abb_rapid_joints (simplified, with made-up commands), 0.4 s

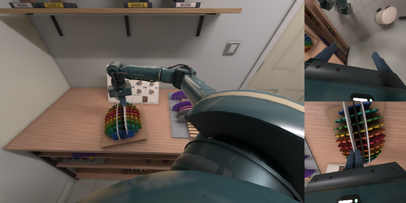R joints 77 45 -76 85 -100 93 -108, 524 -262 180, 1 0 -100, 54 84 0, 4. L joints 169 73 -126 119 -51 115 -131, 269 331 458, 1 0 -100, 0 100 0, 110. Torso joints 468. Base. Head -45 41. Camera 88 -59 585, 54 -54 -65, -71 -71 0
T_ROB_R: MoveAbsJ [76.5,44.9,-76.4,85.0,-100.2,93.0,-108.3], v10, fine, tool0;
T_ROB_R: g_MoveTo 3.6;
T_ROB_L: MoveAbsJ [169.1,72.6,-125.6,119.4,-50.9,114.9,-131.4], v10, fine, tool0;
T_ROB_L: g_MoveTo 110.0;
Set_torso [468.3];
Set_base [0.0,0.0,0.0];
Set_head [-44.9,40.5];

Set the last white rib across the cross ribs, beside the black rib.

T_ROB_R: MoveAbsJ [74.1,44.5,-77.6,84.4,-101.8,90.4,-108.4], v80, fine, tool0;
T_ROB_R: g_MoveTo 0.1;
T_ROB_L: MoveAbsJ [169.1,72.4,-125.6,119.3,-50.9,114.8,-131.4], v10, fine, tool0;
Set_base [-0.1,0.0,0.0];
